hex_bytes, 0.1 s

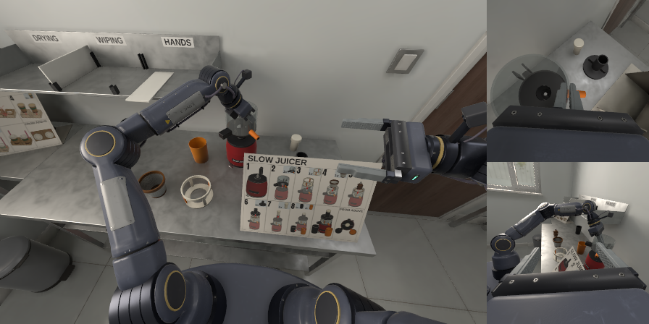R 213 250 270, -92 16 36, 33 -19 92, 110. L 30 397 574, 49 80 34, 57 0 -82, 6. Base. Head 6 48. Camera 1448, 0 75 66, 100 0 0

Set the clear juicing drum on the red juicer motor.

8008008008008008000007EB7FE81A800800800FFF800800800800800
